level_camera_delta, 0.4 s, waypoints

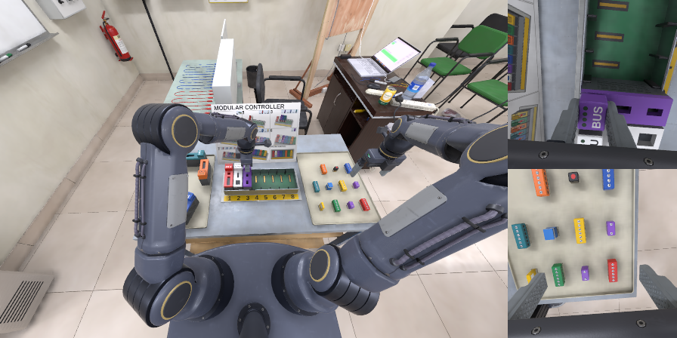R 447 550 372, 0 100 0, 100 0 4, 110. L -31 631 465, 0 100 1, 3 1 -100, 29. Base. Head -2 54. Camera 729, 0 81 58, 100 0 0

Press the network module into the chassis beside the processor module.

R499500499500500500500 L499498500499500500513 B500500500 E503500
